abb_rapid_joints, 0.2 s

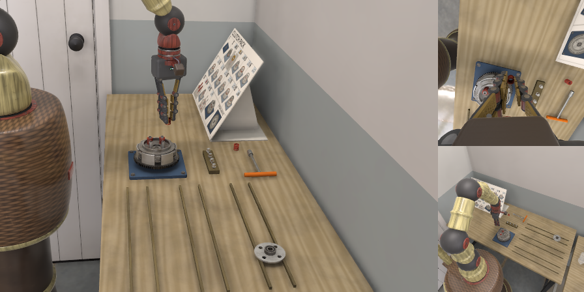R joints -19 -2 52 97 1 33 -94, 464 151 945, 0 1 -100, 92 38 1, 14. Torso joints 279. Base. Camera 469 -1273 1544, 10 89 -44, 100 -8 6
MoveAbsJ [-18.8,-2.1,52.0,96.5,0.8,33.0,-94.4], vmax, fine, tool0;
g_MoveTo 14.2;
Set_torso [278.8];
Set_base [0.0,0.0,0.0];

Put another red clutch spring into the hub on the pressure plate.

MoveAbsJ [-14.4,-8.1,50.9,102.0,-0.8,35.0,-110.0], vmax, fine, tool0;
g_MoveTo 10.6;
Set_base [0.1,-0.1,0.0];
